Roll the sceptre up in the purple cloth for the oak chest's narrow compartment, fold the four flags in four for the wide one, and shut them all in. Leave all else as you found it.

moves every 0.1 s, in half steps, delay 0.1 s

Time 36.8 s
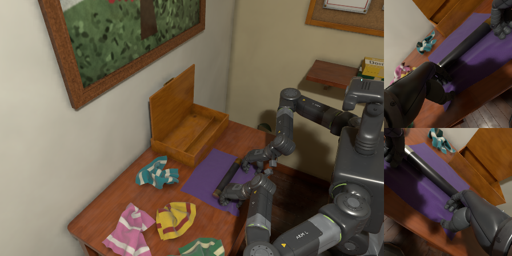C538 R570742473499600500409499542028t515524625i521567625m504567625r487567622l472569609e620685537 L545742430499600501580502440026t515475624i521434626m504433626r488433622l472430609e548685337

Rt500502499 Lt502475492i499515495m500509497r500508500
Rm500501500r500501500l500501500 Lt501486495i499509497m500506498r500506500l501506500
R502500502t500505500i500498500m500499500r500496500l500496500 Lt500499500i500502500m500502500r500504500l501504500
Rt501510498i499495499m500498499 L502498502t500505502i500501500r500503500
R500500502t501513497i499494498m500497499r500496500l500496500 L500498502t499507503i500499501l500502500
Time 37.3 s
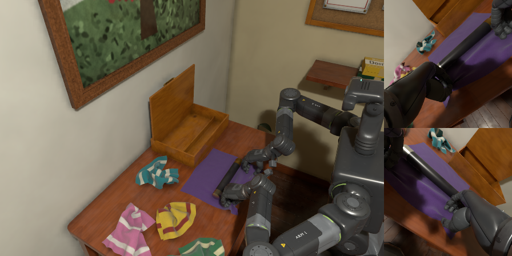C538 R570742473499600500409499542022t515529624i521565625m504566625r488565622l472567609e620685537 L545742430499600501580502440000t516457620i520445623m504442623r488443622l473441609e548685337

R498500502t501508498m500497500r500497500l500497500 L498498502t499507502m500500501r500503500l500503500
R498500502t500501500i500499500 L498498502t499505502
R500498502t499496502i500501501m500500501r500498500 Lt500504501i500499501
R500498502t499495502r500498500l500498500 L500498504t500503501
R500498502m500500501r500498500
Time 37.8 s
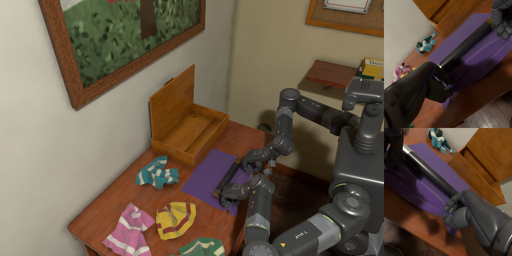C538 R570742473499600501409498542008t516538622i520560624m504562624r488560622l472562609e620685537 L544742430499600501580502440007t515465623i520444624m504442624r488446622l473444609e548685337

R500500502t500497501r500498500l500498500 L500498502t500502501r500501500l500501500
R500500502
Rr500499500l501498500
hold
Rt500498501r500499500
hold
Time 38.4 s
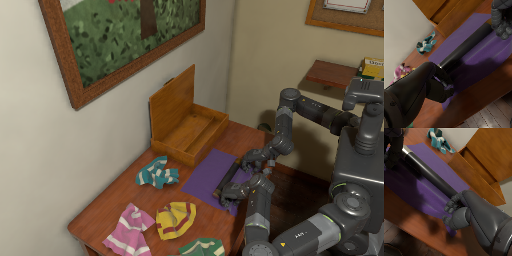C538 R569742474498600500409498542011t515535624i520561625m504561625r488557622l473558609e620685537 L544742431499600501580502440009t515467624i520444625m504442625r488447622l473446609e547685338

Rt500501500i500499500m500499500 Lt500498500i500501500m500501500
Rt501513495i500492498m500496498 Lt501486496i500508498m500504499
Rt503526488i500485495m500492497r500499500 Lt503473489i500515494m500508497
Rt504534482i499481492m501490495l500499500 Lt505465482i499519491m501511496r500501500l500501500
Rt504527485m501492497 L502498502i499519491r500502500l500502500
Ri499482492r500499500 Lm501507497r500503500
R502500502i501480492m500493498r500498500l500498500 L500498502t505473484i498519491m500508497l500503500
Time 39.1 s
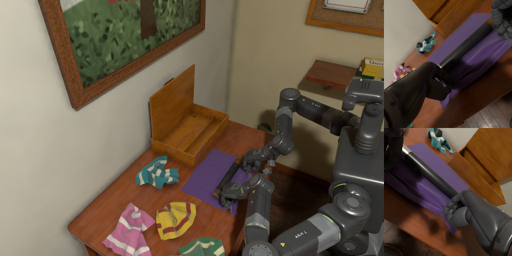C538 R569742474498600500409498542000t514548619i518558624m505555623r488556622l473557609e620685537 L544742431499600501580502440000t514456621i522448624m505447623r488448622l473446609e547685338

Rt506523487 Lt507472484i499520491m500509496r500503500
Ri503479491m500493497r500498500l500498500 Li500520491m500510496l500502500
R502500502t506524487i504479491m500492497r500498500l500498500 L500500498t507471484i499520491
Lm501510496l500502500
Rr500498500l500498500 Lt507470483i498520490m501510495r500501500
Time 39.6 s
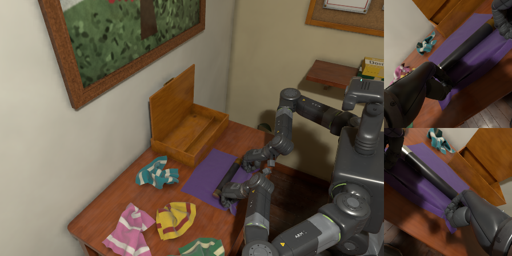C538 R569742474499600501409498542000t515552618i516555624m504553623r488553622l473555609e620685537 L543742431498600501580502440000t513456621i521450624m504447624r488452622l472449610e547685338

R500498500t505521487i503479491m501494497 Lm501511495
Rt500488506i505500501m501501502r500497500l500497500 Li498520490
R500500500t500491506i504496500m500499502r500495499l500496500 L502500502t507469482
Ri500495500m500499502l500496500
Rt499497503i500494500m500496501 Li498520490m501511495
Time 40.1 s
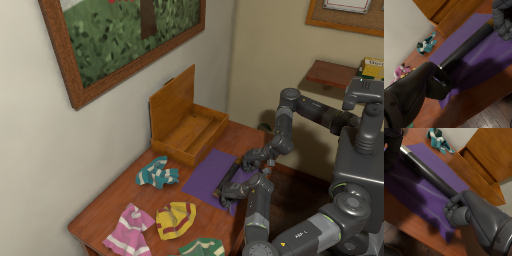C538 R569742474498600501409498542000t516547622i521556626m504552625r488549622l472551610e620685537 L543742431498600501580502440000t513456622i521450625m504448625r488453622l472451610e547685338

Rt500503501i500494500m500495500
Ri500493499
Rt501511496i499491497m500496498
Rt503529487i497481492m501491495
Rt506542477i496475488m502487493 L502500500
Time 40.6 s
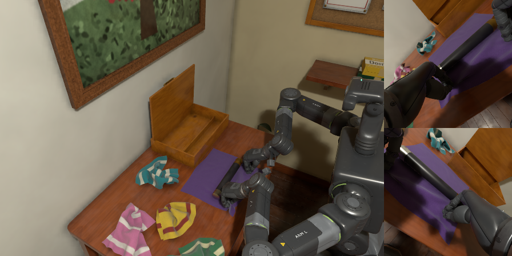C538 R568742474498600501409498542000t515544625i522552626m503549626r488547621l472549609e620685537 L543742431498600501580502440000t514456622i521451625m505448625r488453622l472451610e547685338

R502496500t506541477i496474487 L502496500
R502490500 L502492500
R502484500 L504486500
R504482500 L504480500
R504486500 Li498521489m499512494
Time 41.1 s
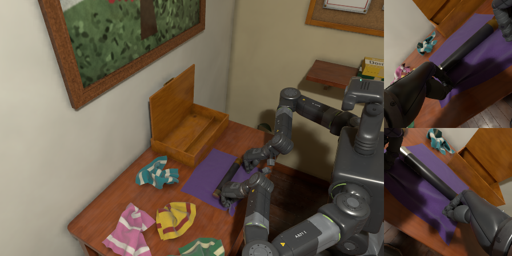C538 R568740474499600500409499542000t513550623i522550626m503548625r488547621l472549609e620684537 L543741431499600501580502440000t513456622i521450625m506448625r488453622l472451610e547685338

hold
R502502500t502493501i499500500m501503500r500504500l500504500 Lt507468482
R502502500 L502500500
Rt501493500i500501500
Rt500497499i500498499m500502500 Lt508469482i498519490
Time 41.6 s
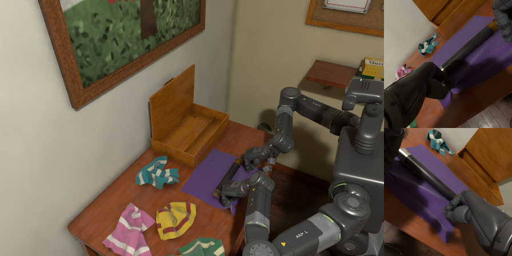C538 R569739474499600501409499542000t514547624i522552626m504549625r488549621l472551609e620683537 L543739431499600501580502440000t512455622i521453624m501448625r488453622l472451610e547684338

Rt502514493i499490496m500498499
Rt502517492i499490496m500497499
hold
Rt501506497i500498499m499500500
Rt500499500i500502501m499502501
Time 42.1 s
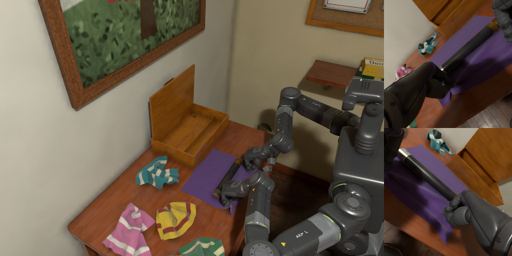C538 R569739474499600501409498542000t513547622i523548625m503548625r488551621l472553609e620683537 L543739431499600501580502440000t511453621i521455624m501447626r488453622l472451610e547684338

Rt499496500i500504501m499503501 Lm504514493
Rt499498500
hold
Rt500501499i501501500
Rt500498500i501505502m500503501r500503501l499503500
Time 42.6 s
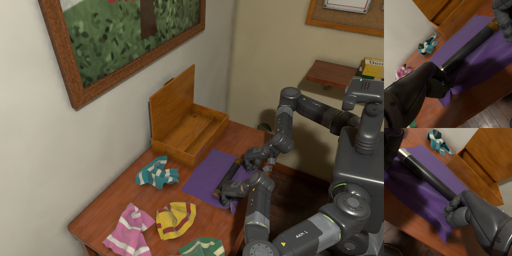C538 R569739474499600501409498542000t512543622i522549625m502551626r488551621l472553609e620683537 L543739431499600501580502440000t512451620i521455624m501447626r488453622l472451610e547684338

Rt500485502i503518504m499514502r500510501l498514502
R502498500500498500500t500470501i502531503m498526501r499527501l499525501
R504498500500496500500t501469500i501532501m499529500r500529500l500524500
Rt501478499i500521498m501519498r499522499l501516499
R504496500500496500500t501490500i498510497m502509499r501510499l502510498
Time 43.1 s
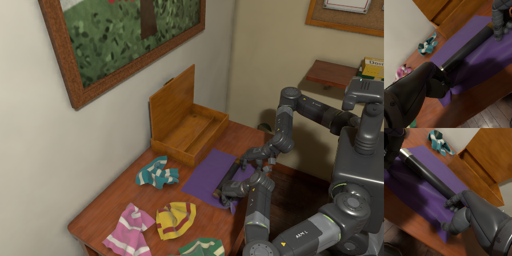C538 R569739474499600501409499541048t512515623i525578629m501578627r487577622l471577611e621683537 L543739431499600501580502440000t512451620i521455624m501447626r488453622l472451610e547684338

Rt501497501i498503498m502503499
R502498498498496500500t501500501i498501499m502502499
R504498498
R504498500500496498500t501501500i499500499m502501499
Rt501501500i499499499m501500499
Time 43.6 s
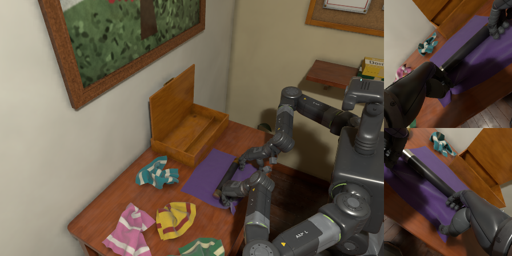C538 R569739474499600500407499538058t514510624i522583626m504583625r488583622l473585609e622683538 L543739431499600501580502440000t512451620i521455624m501447626r488453622l472451610e547684338

R502496500500496500500m500499500
R504496498
R504498498500496500500
R504498500
hold
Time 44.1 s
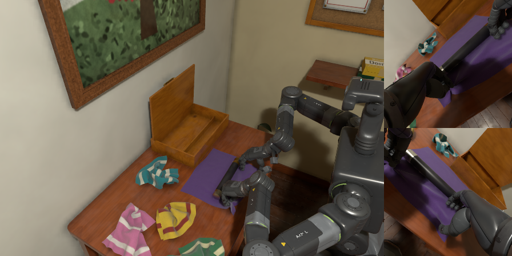C538 R570739473500600500406500535057t514511624i521582625m504583625r488583622l473585609e622683538 L543739431499600501580502440000t512451620i521455624m501447626r488453622l472451610e547684338

R502498500498498500500
hold
R502498500500500500500
hold
hold
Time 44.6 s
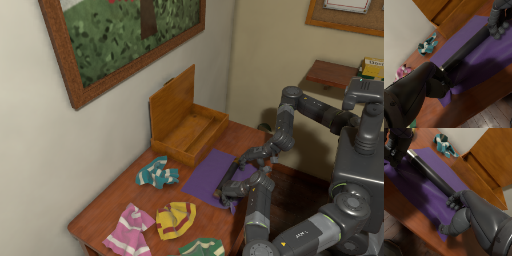C538 R570739473500600500406500534057t514511624i521582625m504583625r488583622l473585609e622683539 L543739431499600501580502440000t512451620i521455624m501447626r488453622l472451610e547684338

R504500500
R504504500
R502508500
R502510500
R502510500
R504510500
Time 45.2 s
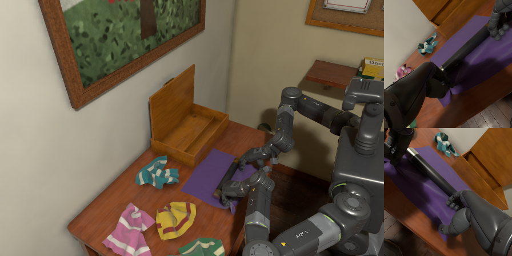C538 R570741473500600500406500534057t514511624i521582625m504583625r488583622l473585609e622684539 L543739431499600501580502440000t512451620i521455624m501447626r488453622l472451610e547684338

R504508500
R502506500
hold
Rt501501501
Rm500500501
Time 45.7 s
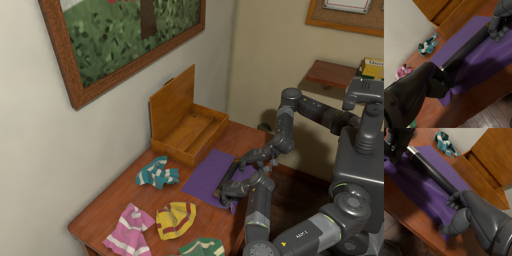C538 R570742473499600500406499534057t514510624i521582625m504582625r488583622l473585609e622685539 L543739431499600501580502440000t512451620i521455624m501447626r488453622l472451610e547684338

hold
Ri499499500l500499500
Rt501506500i500494500m500494500r500494500l500493500
Rt501512500i500488500m500489500r500488500l500488500
Ri500488500m500488500r500488500l500489500
Rt501512500i500495500m500495500r500495500l500495500
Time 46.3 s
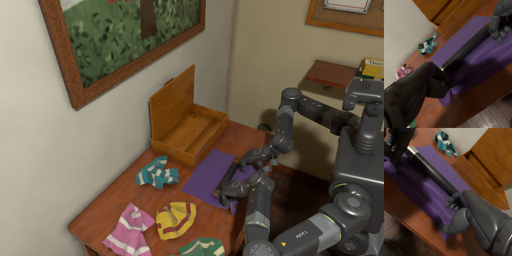C538 R570742473500600500406500534046t515514625i521574625m504575625r488575622l473576609e622685539 L543739431499600501580502440000t512451620i521455624m501447626r488453622l472451610e547684338

Ri500496500m500496500r500496500l500497500
R502506502t502516497i500492499m500496499r500494500l500495500
Rt503532490i499482495m500490497r500493500l500494500
Rt504539485i499477493m500487496r500493500l500493500
Rt502523491i499484495m500491498r500494500l500494500
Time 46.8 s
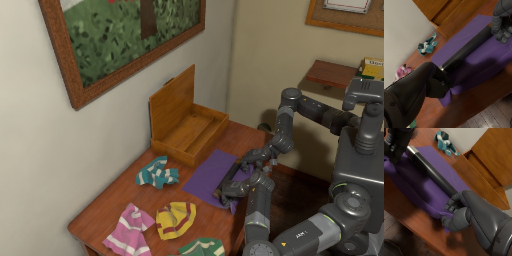C538 R570742473500600500406500534009t516538620i521561623m504565623r488566622l472568609e622685539 L543739431499600501580502440000t512451620i521455624m501447626r488453622l472451610e547684338

R504500500t500503500i500494499m500496500r500494500l500494500
R502500502t500497502i500496500m500499501r500495500l500495500
Rt499495503i500497501m500499502r500495500l500495500
R500500502t499493503i500498501r500496500
Rt499494503i500500501r500496500l500497500
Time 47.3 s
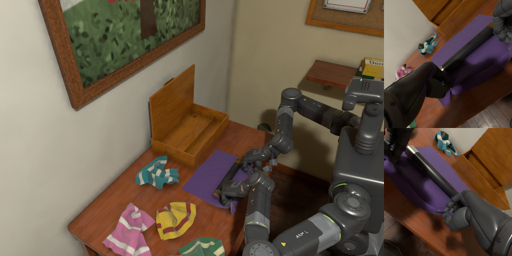C538 R569742473500600500406500534002t516540621i520556623m504559624r488558622l472559609e622685539 L543739431499600501580502440000t512451620i521455624m501447626r488453622l472451610e547684338

R502502502m500499501r500496500l500497500
Rt500497501m500500501l500497500
Rt500497501i500501501
Rt500496501r500499500
hold
Rr500499500l500499500
hold
Rt500503500i500499500m500499500
Rt501510497i500495498m500497499
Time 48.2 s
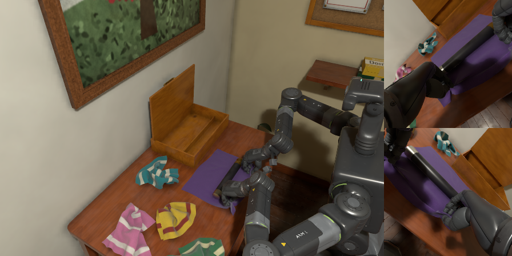C538 R569742474500600500406500534007t515534623i520555624m504557624r488552622l472554609e623685539 L543739431499600501580502440000t512451620i521455624m501447626r488453622l472451610e547684338

Rt502517494i500491497m500495498
Rt502516494i500491497m500495498r500499500l501499500
R502502500t501514495
Rm501496499r500498500l500498500
Rt501515494i499491497m501496499
Rt501516494m500495499
Rr500498499l500499500
R504500500i499490497
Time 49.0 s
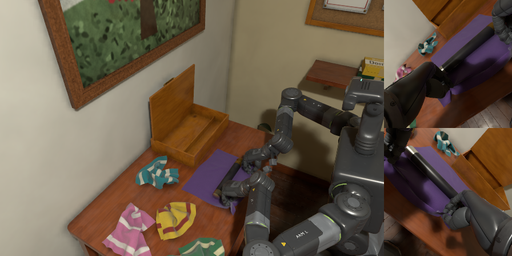C538 R569742474500600500406500534000t516538623i521552624m504553624r488550622l472552609e623685539 L543739431499600501580502440000t512451620i521455624m501447626r488453622l472451610e547684338

R502496500t501517493i499490496m501495498l500498500 L502494500
R502488502t501518493r500498500 L502490500
R500480502i500489495 L502486500
R500474502e500480500 L502486500
R500474502e500478500 L500486500
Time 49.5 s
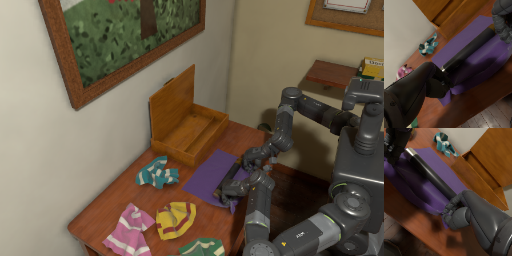C538 R569740474500600500406500534000t516538623i521553625m505552624r488548622l472550609e623684539 L543737431499600501580502440000t512451620i521455624m501447626r488453622l472451610e547684338

R500478500m500495498 L500488500
R500482500i498489496 L502490502
R500488502 L502492502
hold
Ri498488495r500499500l501499500
